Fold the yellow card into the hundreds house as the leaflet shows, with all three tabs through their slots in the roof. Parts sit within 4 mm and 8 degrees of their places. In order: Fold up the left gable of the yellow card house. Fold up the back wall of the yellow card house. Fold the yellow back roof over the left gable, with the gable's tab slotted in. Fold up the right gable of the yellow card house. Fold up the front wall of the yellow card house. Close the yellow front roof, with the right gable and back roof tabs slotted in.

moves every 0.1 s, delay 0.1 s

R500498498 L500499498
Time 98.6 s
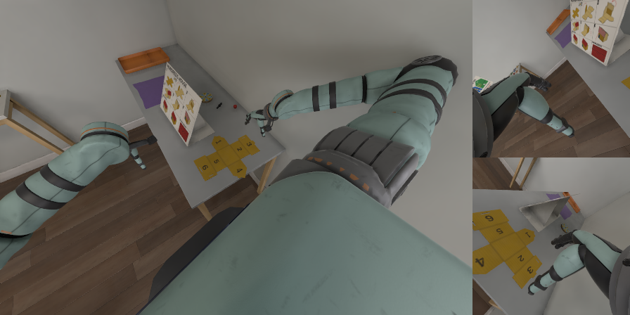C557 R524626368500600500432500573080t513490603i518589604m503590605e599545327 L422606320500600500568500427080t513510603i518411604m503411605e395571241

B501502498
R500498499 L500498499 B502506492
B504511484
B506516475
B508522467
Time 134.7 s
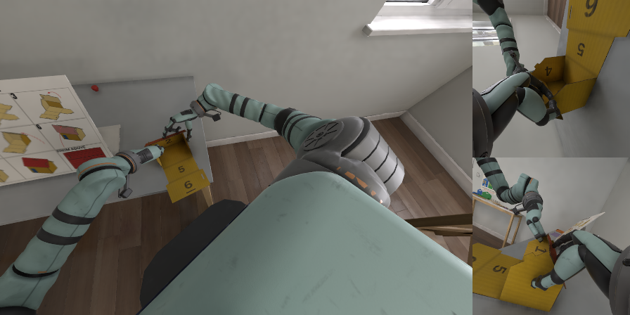C562 R458623334470577443415452479049t513498604i512583604m505537563e554593332 L440622320465571561413500451000t514467590i516457590m505462552e407598216

hold
Ri500495501
hold
Ri500494501
Lt502493496i502507495
Ri500493501 L500500499t501498499i501503499
R500501499501499499500i501493501 L500499500t500501500i500499500
L500498499t500501500
Ri500492502 L500497498500499499500
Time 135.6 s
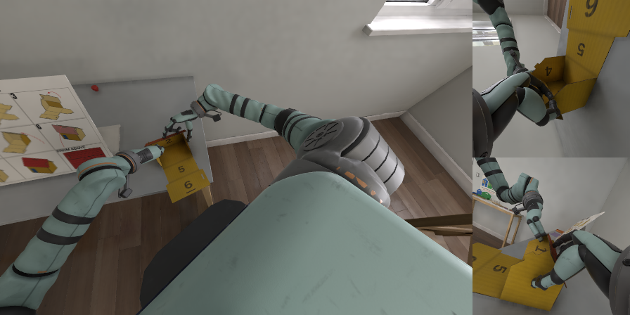C562 R458623334470577443415451479049t513498604i513583604m505537563e554593332 L440622320465571561413500450000t514468590i516456590m505462552e407598216

L501496496499497496500t500501500i500499500
L504494493499495493500t500504500i499496500
Ri500491501 L508491489499492490500t499510501i498489501m500501504
L512489484498490488500t499514501i498484501m500500505
Ri500491501 L517490478498489487500t499515502i498482501m500500505
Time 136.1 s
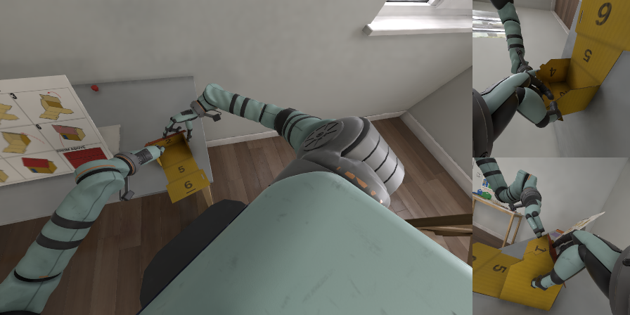C562 R458623334470576443415451479049t513498604i513582604m505537563e554593332 L443619316469577556419509442007t514475590i515448591m505463554e411602212

Ri500491501 L521493474498490486500t499511501m500500505
L523498473498490486500t499507500i499493500m500501504e525522479
R501501498i500490501 L524503474498489487500t499503499m500501504
R501501498 L524506475498489487500
L523510476498490487500t501501499
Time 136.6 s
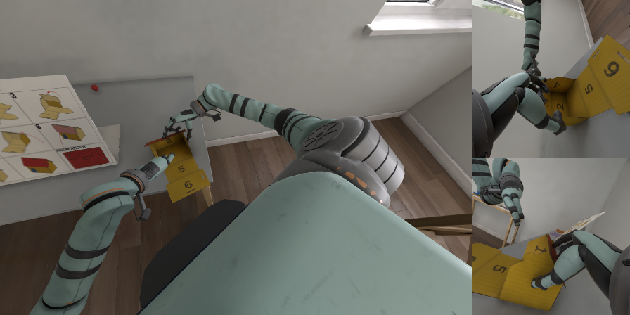C562 R458623334470576443415451479049t513498604i513581604m505537563e554593332 L455619302480586547438526426028t512488591i513433591m505464562e425613200

L522515477498490486500
Rt499500500 L521518478498489486500
L520522481498489487500
Rt500501499 L517525484498490487500t499500500
Rt501501500i501490502 L513526488498490487500
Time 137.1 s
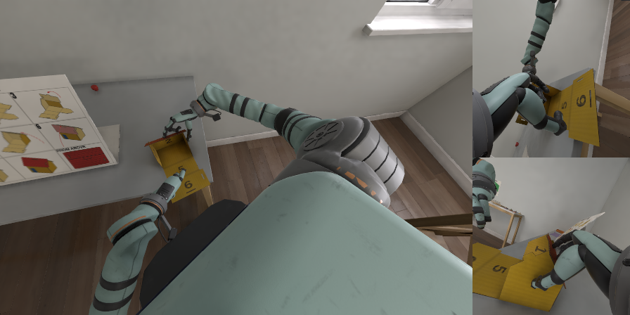C562 R458623334470577443415451479049t512497604i512581604m505537563e554593332 L467629290494591541462536415028t514489590i513432591m505464562e444619184

L508524492498490487500
L505519495499491489500
Ri500489501 L502514497499492492500
L499512500500489495500
L496511502500485498500
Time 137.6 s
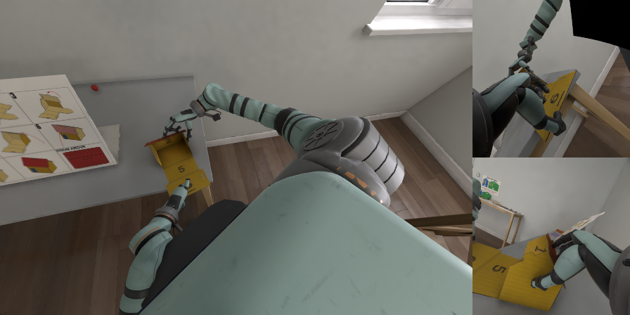C562 R458623334470576443415451479048t513498604i513581605m505537563e553593332 L470641287506592538486539409028t513489590i513432591m505464562e457619177

L494508505500485500500
Rt499500500 L492504508500488501500
L492499510500492501500e510501511
L493495510500496501500e497502511
L495490506e490502508
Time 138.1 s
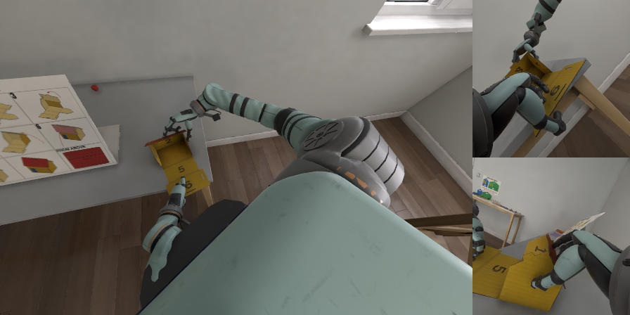C562 R458623334470576443415451479049t512498604i513581604m505537563e553593332 L466644291498592538506539408028t513489590i513432591m505464562e467619181

Rt500501500 L498484502e487502505
L499479501e485502506
L498475502e484502509
L497473505e479502514
L496472508e474501519
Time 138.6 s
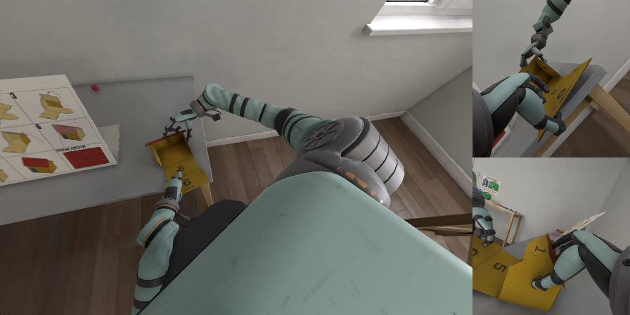C562 R458623334470576443415451479048t512498604i513580604m505537563e553593332 L465634294497592538506539408028t513489590i513432591m505464562e458620185

L494472510e471500523
L492474512500499500500e470498526
L491476515499498500500e473497530
Rt500501499 L489477518498496500500e477495534
L487480520496494499500e481492537
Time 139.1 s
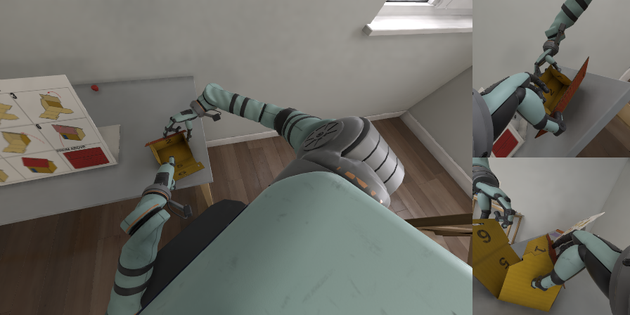C562 R458623334470576443415451479048t513498604i513580604m505537563e553593332 L461620301497593537508538408028t513489591i513432591m505464562e444619201

L486484521494492499500e485490539
L485488521493490499500e491489539
Ri500491500 L485491520491489498500t501500500e496489537
L486494519490488497500e500488536
L487497518490489497500e500487533
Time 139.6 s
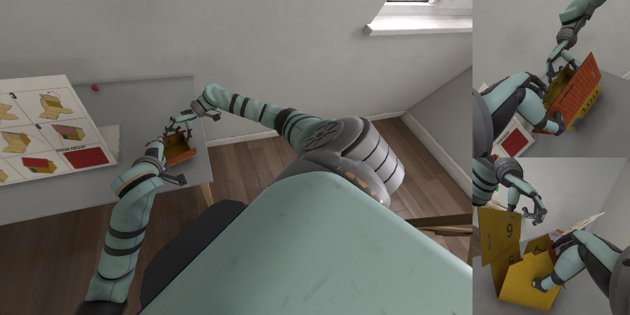C562 R458623334470577443415451479048t513498603i512580604m505537563e554593332 L453614312494597523526524406028t513489591i513432591m505464562e440613221

Rt500500501 L489499515490490497500e499486529
L491500512490491497500e499486525
Ri501491502 L492501509492493497500t499500500e498489520
L494501506494495497500e498491514
L497500503497497499500e499495508
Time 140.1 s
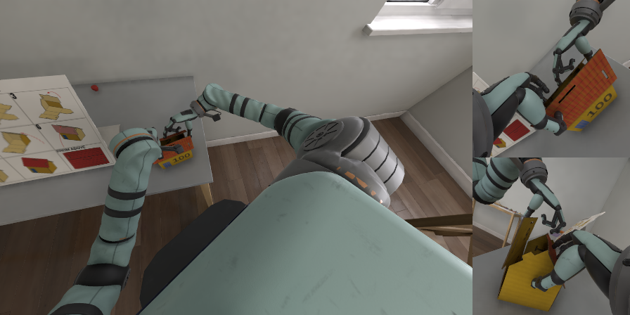C562 R458623334470577443415451479048t513498604i512580604m505537563e554593332 L448615319498600504542505410028t513489591i513432591m505464562e440606233

hold
Ri501492501 L500499498500500500500t500499500
hold
L499499500499500499500
R501500498501500497500 L497501503494499497500e498492511
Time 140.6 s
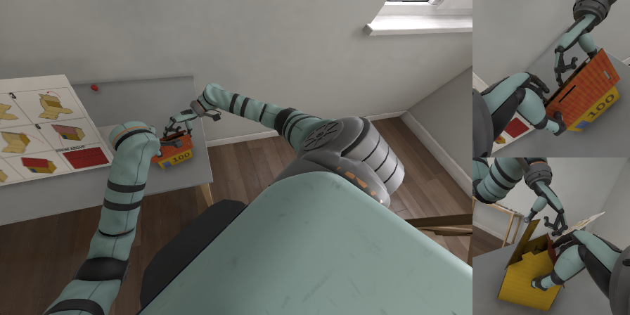C562 R458623334470577443415451479048t513498604i513580605m505537563e554593332 L447615320499600502544502410028t513489591i513432591m505464562e440606234

R501500498502500496500 L496502505488497494500e496485519
R500500498502499497500 L496502505485496492500e494481522
Ri500493501 L497503503485497491500e492481521
L498502502487498492500t499500500e490482517
L498500502489499494500e490482515
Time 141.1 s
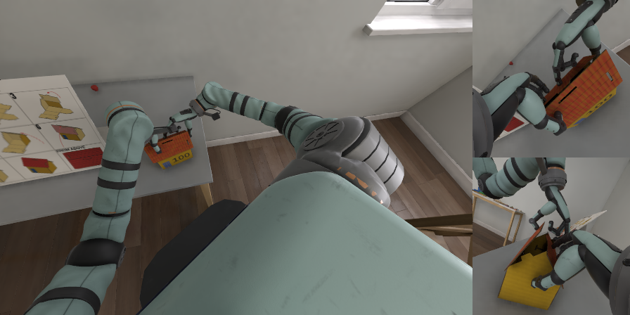C562 R458623334473578444414454478048t513498604i513580605m505537563e554591333 L446617322512597478547475415028t513489591i513432591m505464562e437597245

L497501502490500494500e490482514
L497502503491500494500e490482513
L497502504492500495500e492482513
Ri500493500 L496502504493500496500t500500499e494483512
L497502503495500497500e495485510
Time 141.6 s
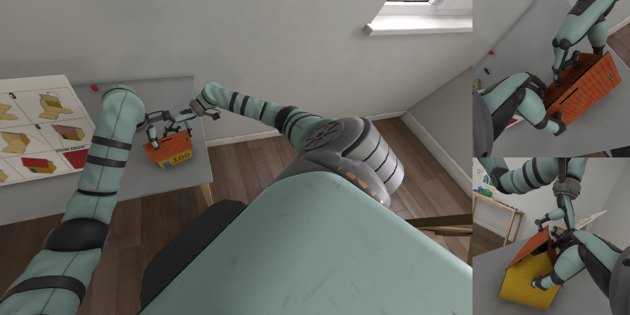C562 R458623334473578444414454478048t513498604i513580605m505537563e554591333 L445619323521589461544455422028t512489591i513432591m505464562e433587252

L497502503496500497500
L498502502497500498500e497489507
R501501498 L499502501498500498500e496491505
Ri501494501 L498502501498500499500e496492505
L498502501498500499500e497492504
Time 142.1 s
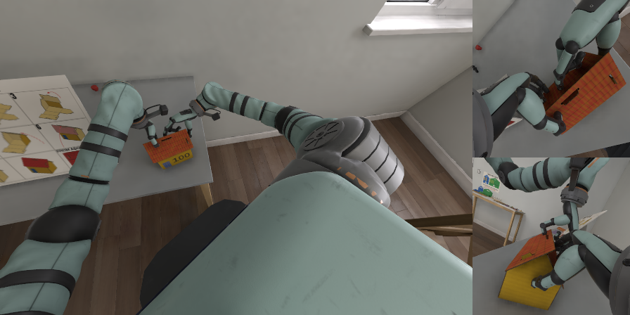C562 R459623333473578444414454478048t513498604i512580604m505537563e554592333 L444621325525585455542448425028t513489590i513433591m505464562e431582255

hold
Ri501493502 Lt500499499
Li500499501
hold
R500500498t500497501i501496503 Lt500501501i499495503
R501498501t500492500i501502501 L499496499502501501500t502507507i499488510
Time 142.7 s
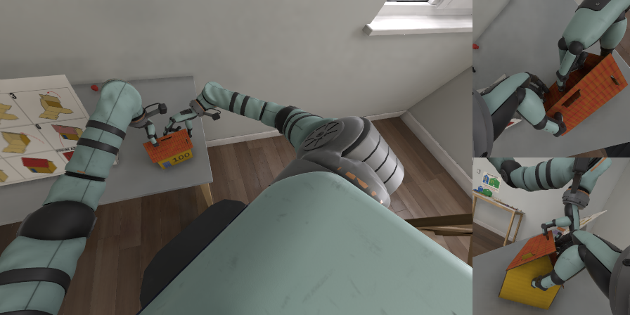C562 R459623334473578444414454478048t513498604i512581605m505537563e554591333 L444621326526585453541447426029t513490591i513433591m505464562e430581256

R503495504t500492499i501504500 L499492498505502502500t501514512i500480513e491500496
R505489508i501504499 L499485496507503503500t500516511i502484508e484498493
R510482513i500506498 L498476494508504503500t501511506i502494503e479494493
R517478517i499505498 L495469490508504504500t499505501i500500501e472489491
R523475520 L490465486508504504500e467484489
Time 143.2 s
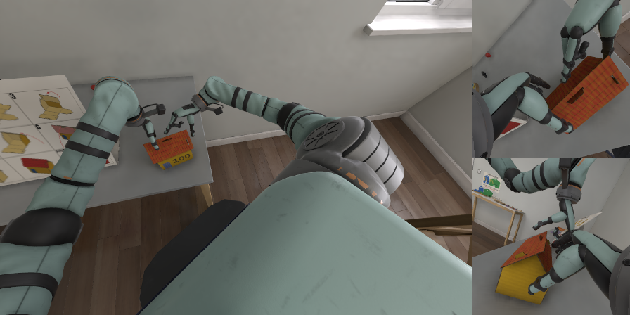C562 R463617339473579444413455478059t513490603i513585605m505537563e558587335 L443614324519591463540458418058t514508604i514412604m505464562e420579251

R527474521 L486465483508505503500e468486485
R529475520 L483466480508505503500e473492482
R529478517e514491501 L482471479508504503500
R527482513e511499497 L483476481508504503500
R521486510e507501497 L486481484506504503500
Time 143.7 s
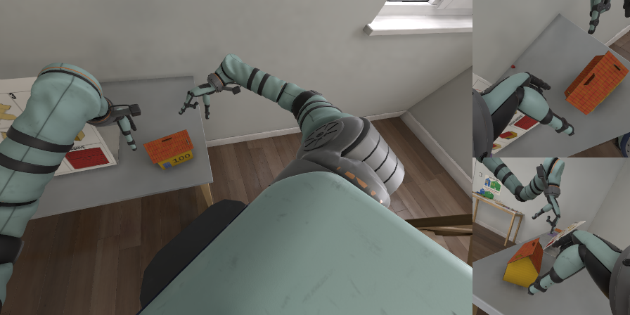C562 R478605350473579445413455478059t513489603i513585605m505537563e567580337 L434597316510597477535475410057t513509604i513414605m505464562e405575241

R515490506e505499499 L489487488505503503500
R508494503 L494493493
hold
hold
R500499498
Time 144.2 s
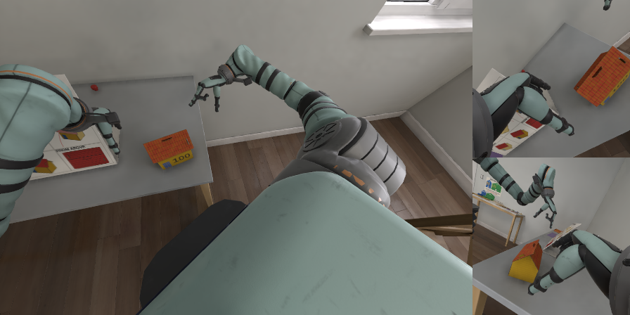C562 R484602353473579444413455478059t513489603i512586605m505537563e569580337 L430593312506598483532482407057t513509604i513414605m505464562e402575238

hold
hold
L500498498
hold
L499498498
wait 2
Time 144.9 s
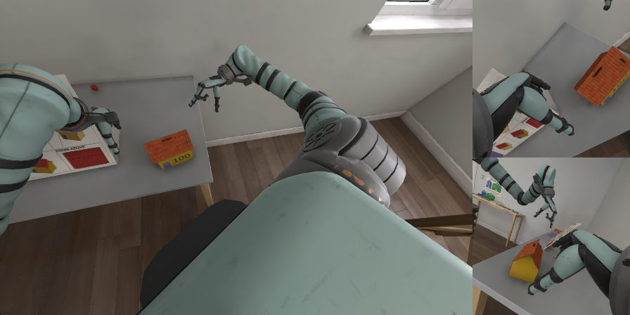C562 R484602353474579444413455478059t513489603i512586605m505537563e569580336 L430592312506598483532482407057t513509604i513414605m505464562e402575238

hold
hold
hold
hold
hold
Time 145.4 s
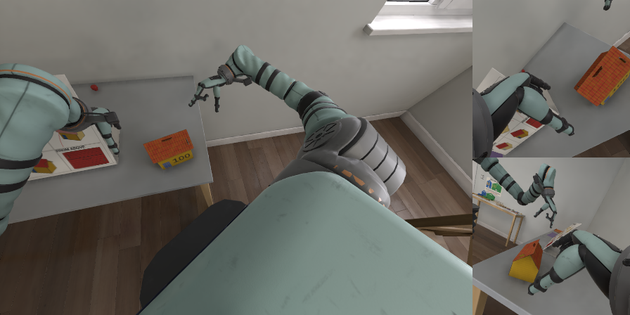C562 R484602353474579444413455478060t513489603i512587605m505537563e569580336 L430592312506598483532482407057t513509604i513414605m505464562e402575238

hold
hold
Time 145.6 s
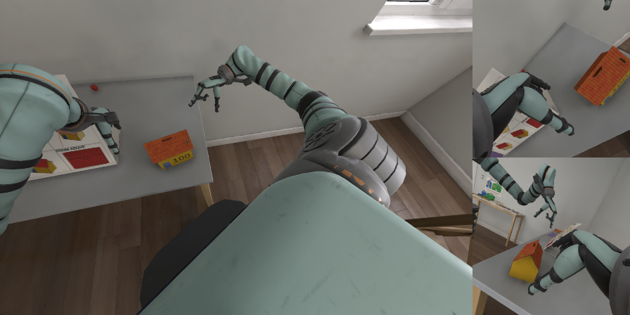C562 R484602353474579444413455478060t513489603i512587605m505537563e569580336 L430592312506598483532482407057t513509604i513414605m505464562e402575238

hold
hold
hold
hold
hold
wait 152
done
